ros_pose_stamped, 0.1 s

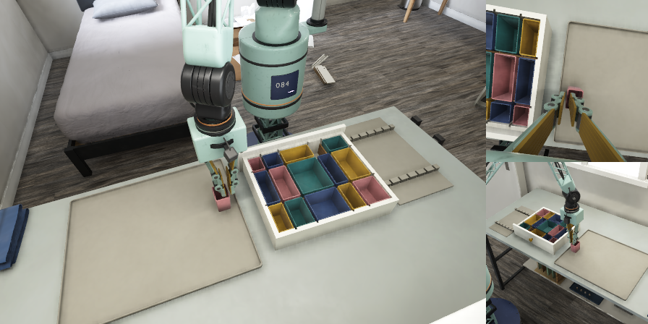R 584 -388 81, 0 0 -100, -1 -100 0, 13. Camera 1055 -462 713, -64 18 -75, 32 95 -5
pose: {position: {x: 0.5837, y: -0.3883, z: 0.0812}, orientation: {x: -1.000, y: 0.003, z: 0.000, w: 0.000}}
gripper: {position: 0.0130}

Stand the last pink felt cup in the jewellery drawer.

pose: {position: {x: 0.5826, y: -0.3882, z: 0.0821}, orientation: {x: -1.000, y: 0.003, z: -0.001, w: 0.000}}
gripper: {position: 0.0000}
